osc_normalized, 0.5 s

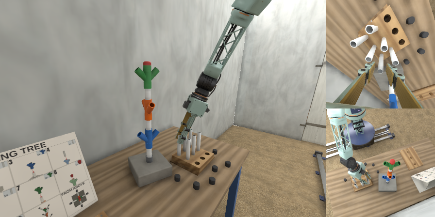R 947 -154 149, 26 26 -93, -71 71 0, 44. Camera 511 494 534, 63 -73 -27, -75 -66 1

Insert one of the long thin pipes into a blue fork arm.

[0.000, -0.001, -0.003, 0.000, 0.000, 0.000, 1.00]
